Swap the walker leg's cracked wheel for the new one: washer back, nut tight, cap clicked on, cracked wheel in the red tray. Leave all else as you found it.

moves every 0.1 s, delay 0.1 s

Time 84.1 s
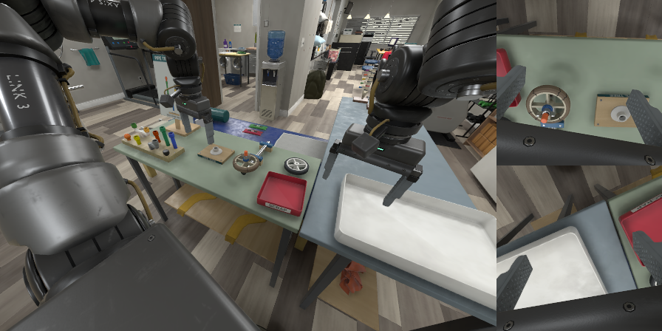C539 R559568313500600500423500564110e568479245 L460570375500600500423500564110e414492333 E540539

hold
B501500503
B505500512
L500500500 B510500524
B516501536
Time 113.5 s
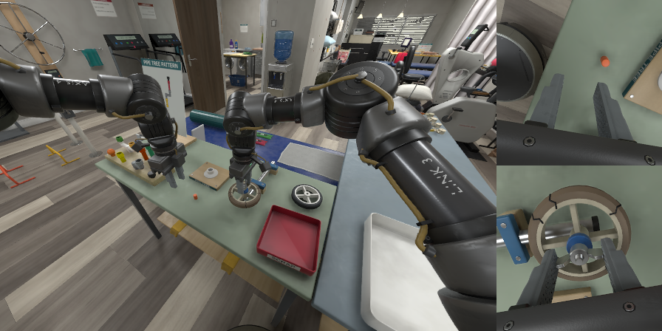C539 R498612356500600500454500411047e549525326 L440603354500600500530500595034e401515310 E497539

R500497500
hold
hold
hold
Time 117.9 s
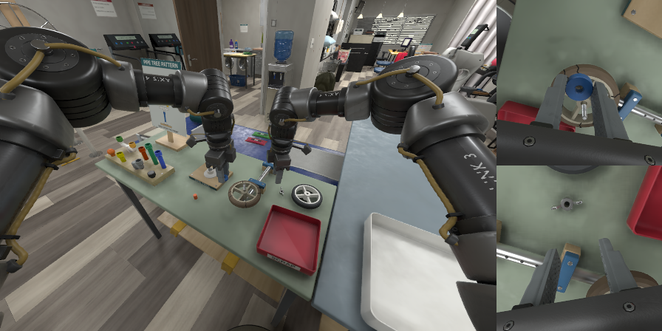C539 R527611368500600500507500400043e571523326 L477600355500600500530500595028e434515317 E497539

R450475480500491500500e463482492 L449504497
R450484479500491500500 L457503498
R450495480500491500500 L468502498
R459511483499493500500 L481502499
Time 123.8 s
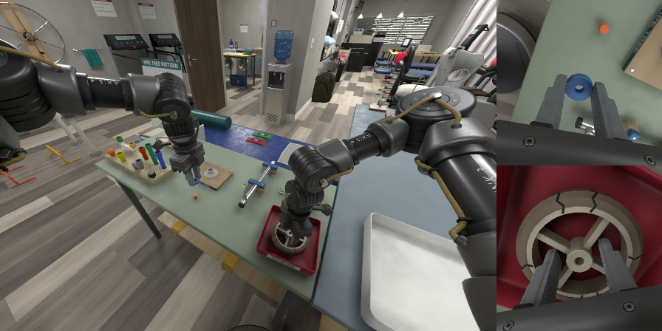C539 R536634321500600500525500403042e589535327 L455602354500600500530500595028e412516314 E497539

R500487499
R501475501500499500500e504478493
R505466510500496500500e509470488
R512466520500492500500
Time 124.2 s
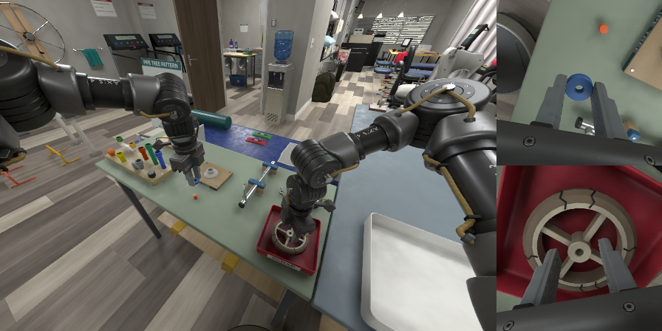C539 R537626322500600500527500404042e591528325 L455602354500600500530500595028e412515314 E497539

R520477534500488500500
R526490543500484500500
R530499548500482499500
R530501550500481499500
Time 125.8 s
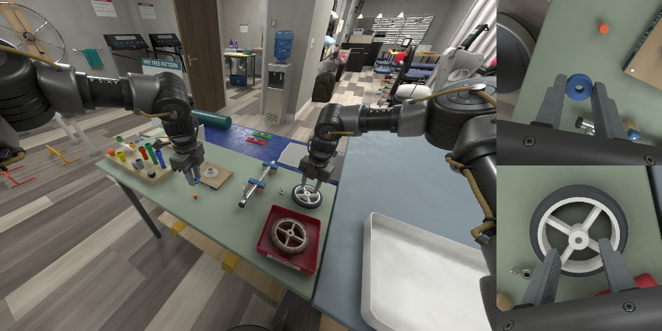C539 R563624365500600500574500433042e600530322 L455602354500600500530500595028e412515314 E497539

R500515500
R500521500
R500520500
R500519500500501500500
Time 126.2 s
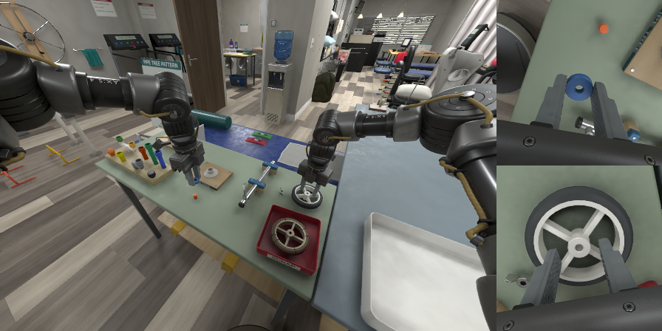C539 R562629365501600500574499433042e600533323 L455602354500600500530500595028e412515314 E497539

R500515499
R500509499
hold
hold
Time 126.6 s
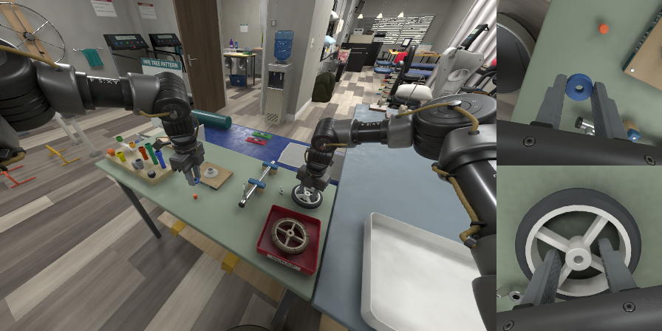C539 R563635365501600500574499432042e599537324 L455602354500600500530500595028e412515314 E497539

R499499500500500500460
R500499500500500500460
R500500500500500500460
R500500500500500500465
hold
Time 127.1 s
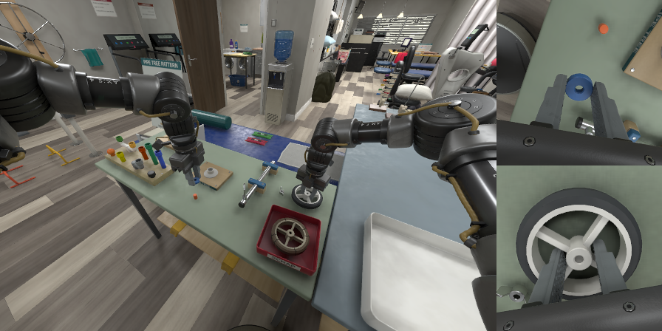C539 R563634365501600500574499432029e599537324 L455602354500600500530500595028e412515314 E497539

hold
R500498500
R500488500
R499474500
R497459500
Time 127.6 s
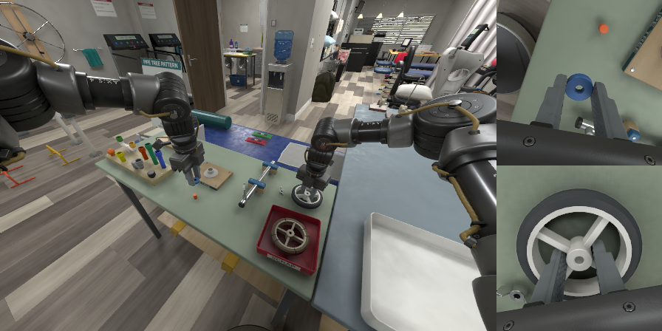C539 R562633365501600500574499432029e599537324 L455602354500600500530500595028e412515313 E497539

R493451498500501500500
R481451497500504500500e489469494
R468458495500507500500e480473498
R455469494500508500500e471481503
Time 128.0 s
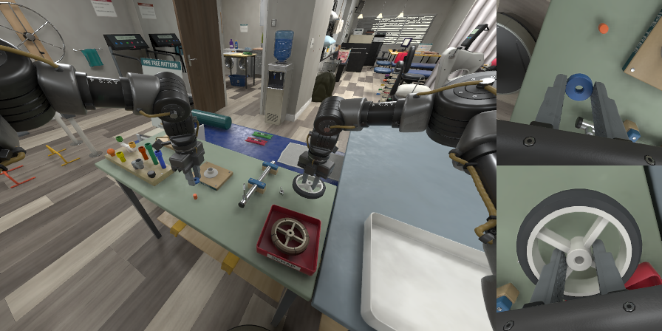C539 R558614364500600500571500430029e596524321 L455602354500600500530500595028e412515314 E497539

R449478493500509500500e466488506
R447483493500510500500e462486504
R447483493500511500500e457484502
R446483492500510500500e456486501
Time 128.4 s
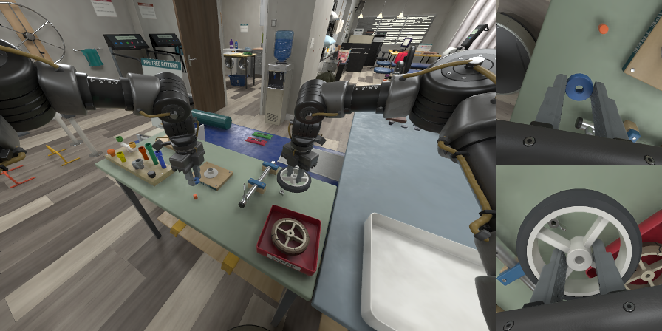C539 R541607362500600500563500423029e586520323 L455602354500600500530500595028e412515314 E497539

R445485492500510501500e457492502
R445489492500510501500e456495501
R446494493500511500500e453495498
R448498493500510500500e453498497
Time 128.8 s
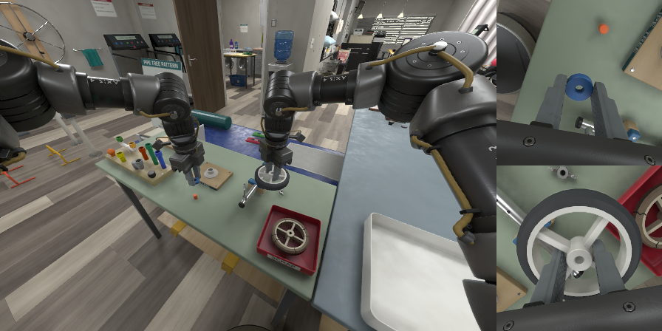C539 R517601359500600500550500413029e564515323 L455602354500600500530500595028e412515314 E497539

R452501493500509500500e456502497
R462502494500507501500e467505498
R474502496500505500500
R487501498500503500500
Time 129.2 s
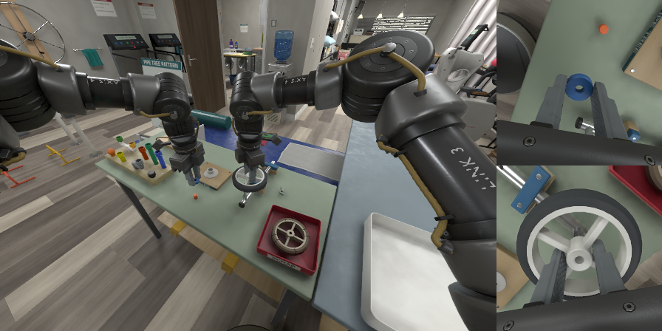C539 R501601357501600500541500409029e552516322 L455602354500600500530500595028e412515314 E497539

hold
R500499500
hold
hold
R501503500
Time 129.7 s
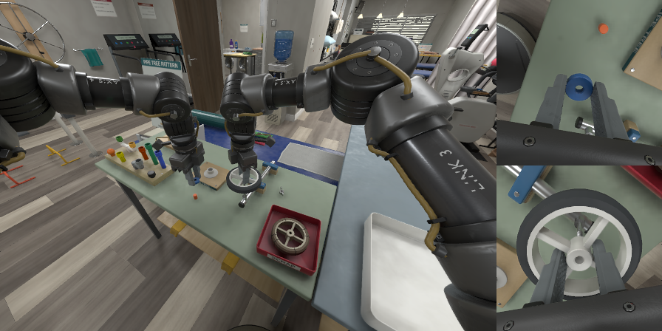C539 R498601356501600500538500408029e548517322 L455602354500600500530500595028e412515314 E497539

R501507500
R501509499
R501510500
R501515500
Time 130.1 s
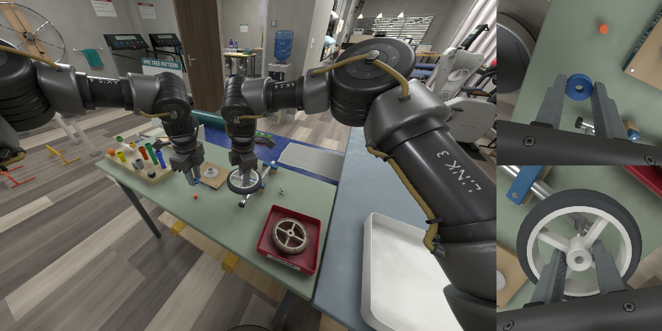C539 R498604356501600500538500408029e549519323 L455602354500600500530500595028e412515314 E497539

R500522500
R500528500
R500530500
R501528500
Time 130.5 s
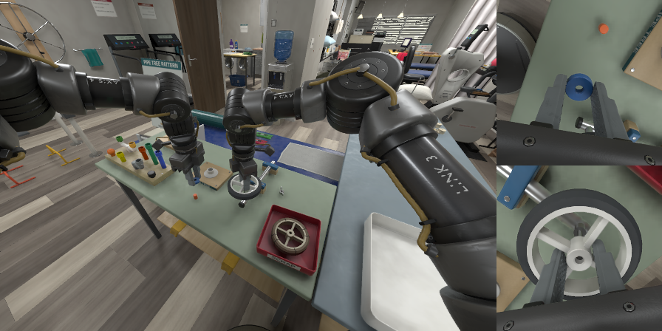C539 R498613356501600500538500408029e548525326 L455602354500600500530500595028e412515314 E497539

R501523500
R500513500
R500505500
hold
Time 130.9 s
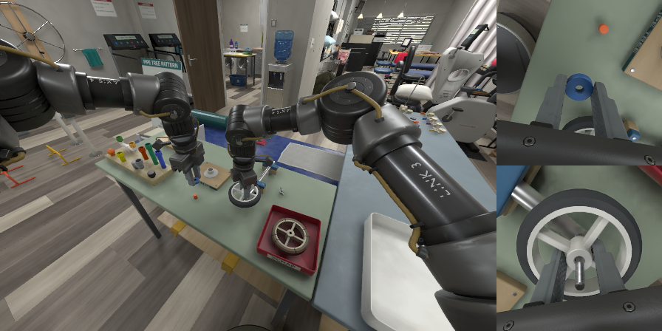C539 R498620356501600500538500408029e548530327 L455602354500600500530500595028e412515314 E497539

hold
R500500500
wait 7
R500499500500500500513
R500500500
hold
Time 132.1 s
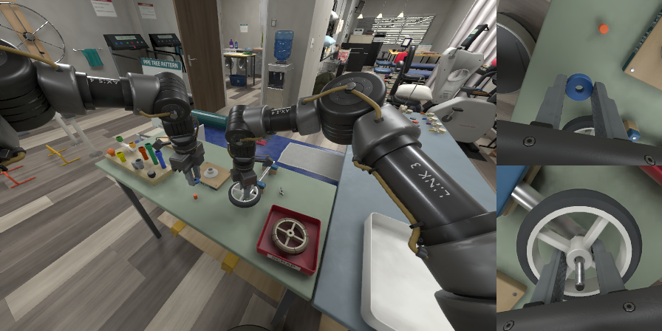C539 R498620356501600500538499408029e548529327 L455602354500600500530500595028e412515314 E497539

hold
hold
R500492500
R500479500
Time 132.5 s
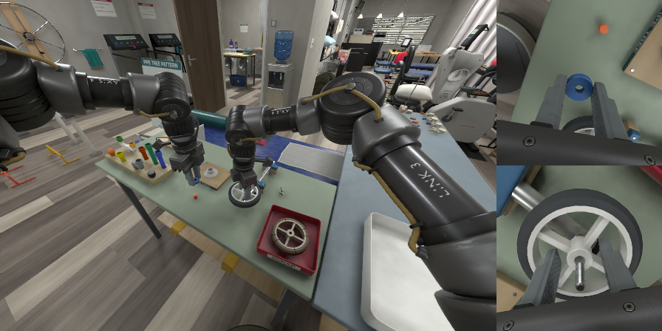C539 R498620356501600500538500408042e548529327 L455602354500600500530500595028e412515314 E497539

R502463501
R506452501500502500519
R519464507500505500500 L508500500
R536491514500509500500 L521500501
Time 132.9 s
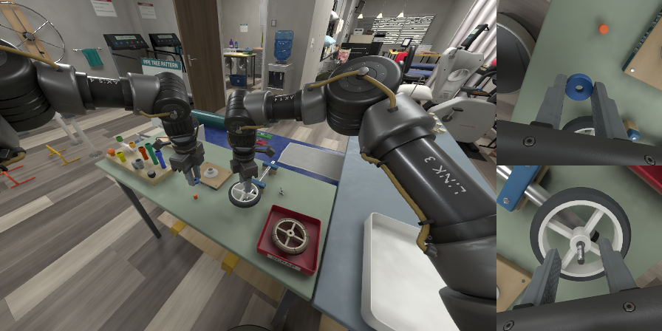C539 R499609356500600500538500407042e550522325 L455602354500600500530500595028e412515314 E497539

R550515520500512500500 L537500502
R555524522500514500500e541514508 L549501503
R555525522500514500500e539514506 L556501503
R552524520500514500500e535515505 L557501502
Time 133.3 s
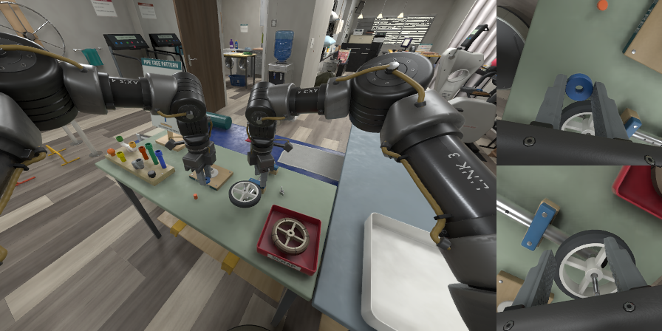C539 R515609363500600500524500403060e562523326 L467602355500600500530500595028e422516316 E497539

R547527518500512500500 L555502501
R541532516500511500500 L552504501
R530534512500508500500 L545505502
R516529507 L533504502
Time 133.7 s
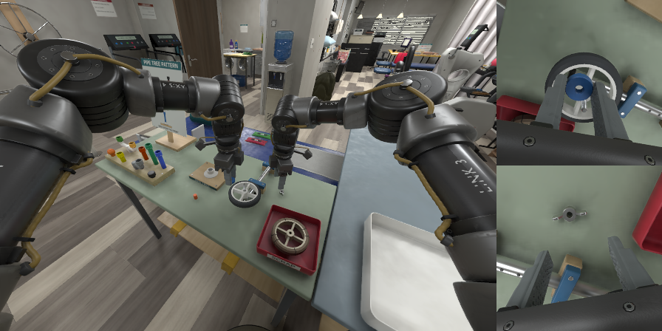C539 R534620370500600500507500400061e575530329 L489603356500600500530501595028e442519319 E497539

R504519502 L518502501
L507500500
R498501499
L500500499
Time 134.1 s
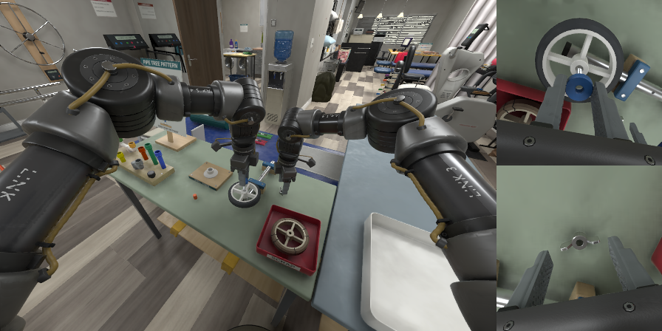C539 R538629372500600500503500400061e577536330 L498604356500600500530500595028e451521318 E497539

hold
hold
R500509500 L499504500
R500519500500501500500 L499507500
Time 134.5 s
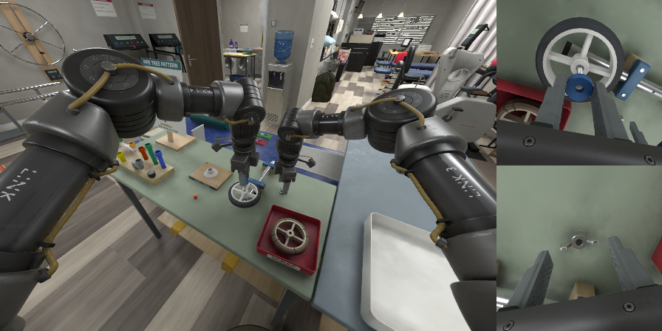C539 R538629372500600500504500400061e577537330 L498604356500600500530500595028e450521318 E497539

R500524500 L499509501
R500520501 L500510501
R500512500 L500514500
R500505500 L500518499
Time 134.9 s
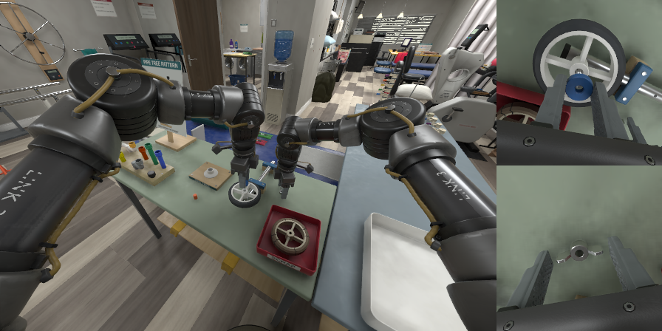C539 R538636372500600499503499400061e576542331 L498607356500600500530500595028e450523319 E497539

L500521500
R500500500 L500520500e500510503
L500513500
hold
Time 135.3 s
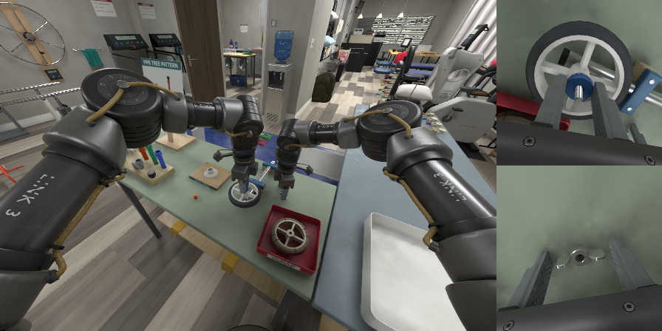C539 R538638372500600500503500400061e576543331 L498615356500600500530500595028e450527320 E497539

hold
hold
L500500500500500500500
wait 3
R499500500500500500494 L500500500500500500520
R499500500500500500460
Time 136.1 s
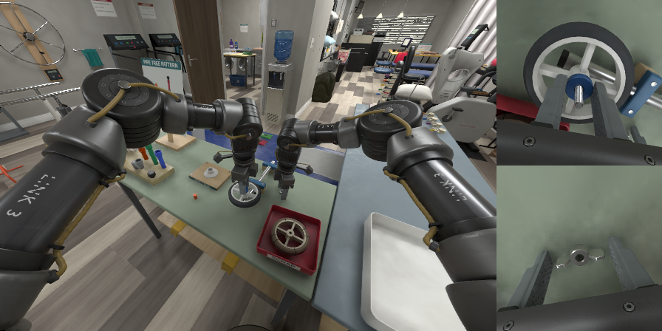C539 R538637372500600500503500400061e576543331 L498615356500600500530500595028e450527321 E497539

R499500500500500500460
R500500500500500500460
R500500500500500500490 L500500500
R500497499500500500490 L500498500
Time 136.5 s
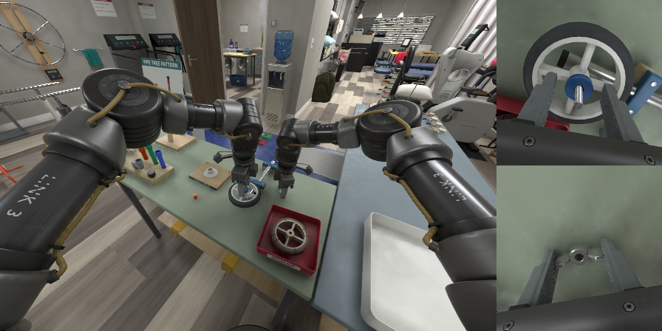C539 R538638372500600500503500400047e576543331 L498615356500600500530500595048e450527321 E497539

R500486499500500500490 L500489500
R499471500 L499477500
R496455499501499500500 L491469501
R491446496501496499500 L480470502500500500486
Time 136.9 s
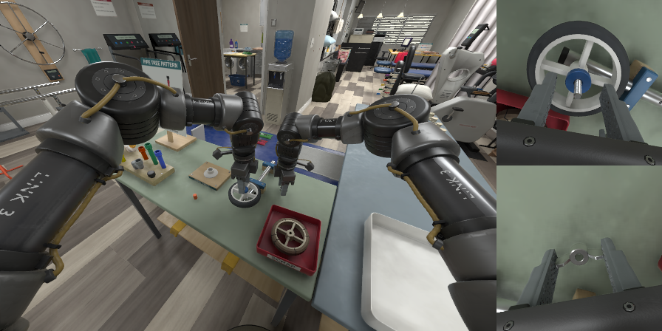C539 R537631372500600500503500400047e577539330 L498610356500600500530500595048e450525319 E497539

R479447491500491499500 L464487505
R466455487499485500500 L453505507500501500500
R457467484499481500500e471473493 L447517509
R454474482500479500500 L447519510500501500500
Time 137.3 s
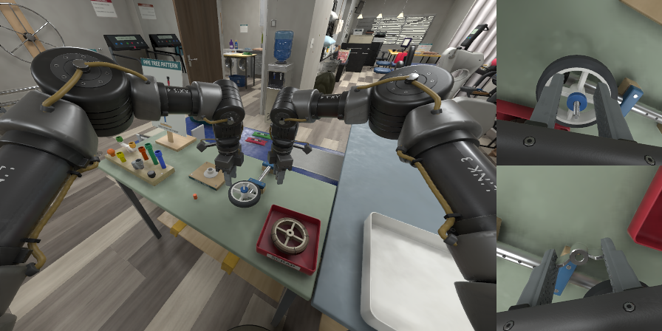C539 R528611369500600500517500401047e573527328 L483607359500600500531500595034e440520319 E497539

R454480481500479500500 L448519509500501500500
R454484481500479500500 L448518508500502500500e463507499
R456491481500480500500 L448519509e465506497
R458495483500481500500 L448520509
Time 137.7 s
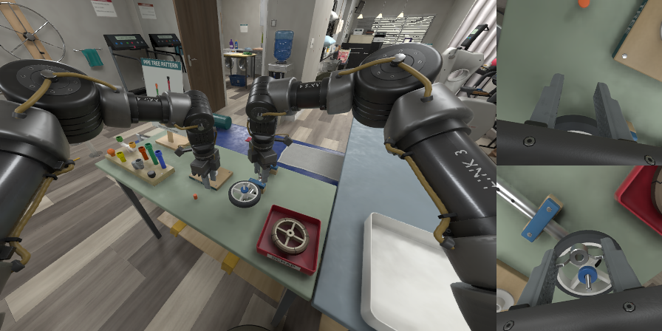C539 R509604360501600500547500412047e557519324 L461615363500600500533500594034e421524320 E497539

R466500486500485500500 L455525508500501500500
R476501491500489500500 L465528506
R488502495 L480528504
R497501498499498501500 L491523501
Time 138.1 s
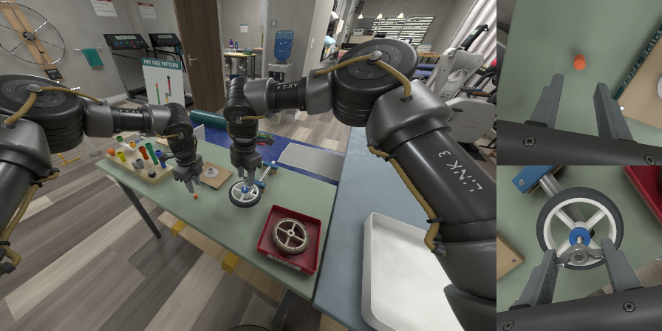C539 R498604356501600501561500420047e549518323 L446625365500600500534500594034e412531320 E497539

L499513501
L500505500
L500500500
hold
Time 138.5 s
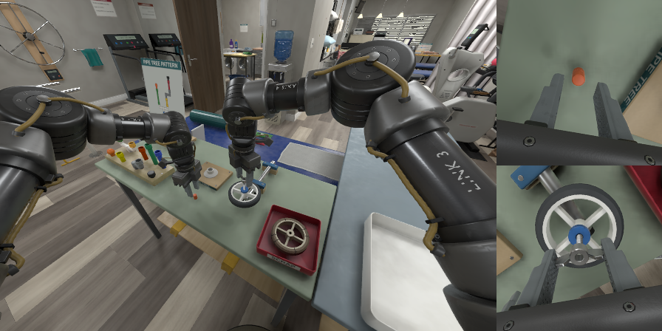C539 R498604356500600500561500420047e549519323 L446629366500600500534500594034e412533320 E497539

hold
R500503500 L501507500
R500507500 L501515500
R500509500 L501519499
